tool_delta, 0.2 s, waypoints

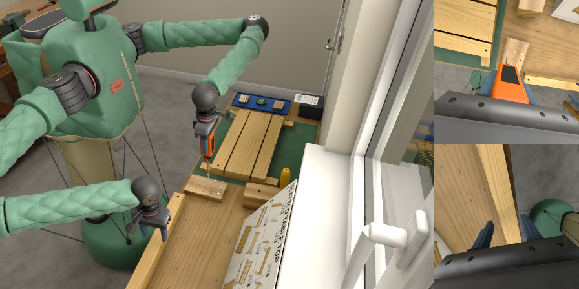R -201 929 665, 0 100 0, -96 0 27, 57. L -35 800 956, 2 100 0, -32 0 -95, 42. Base. Camera 1009, 0 64 77, 100 0 0

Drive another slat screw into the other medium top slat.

R500500500500500500500 L501497476500500500490 B500500500
